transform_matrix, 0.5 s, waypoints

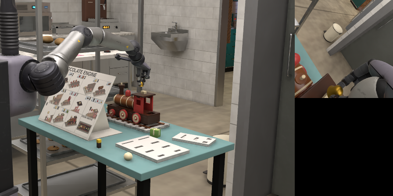R 695 -165 209, 0 2 -100, 100 -9 0, 6, tips 13 26 105, 13 52 105, 6 37 56, -8 35 49. Base. Camera -1095 -1258 615, 84 50 -22, 51 -86 2
matrix: 0.087 0.996 0.002 0.695 0.996 -0.087 0.024 -0.165 0.024 0.000 -1.000 0.209; gripper: 0.006; thumb: 0.013 0.026 0.105; index: 0.013 0.052 0.105; middle: 0.006 0.037 0.056; ring: -0.008 0.035 0.049
base: 0.000 0.000 0.000

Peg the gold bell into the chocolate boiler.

matrix: 0.232 0.973 0.018 0.711 0.972 -0.232 0.025 -0.113 0.028 0.012 -1.000 0.164; gripper: 0.000; thumb: 0.014 0.033 0.103; index: 0.014 0.047 0.104; middle: 0.006 0.037 0.055
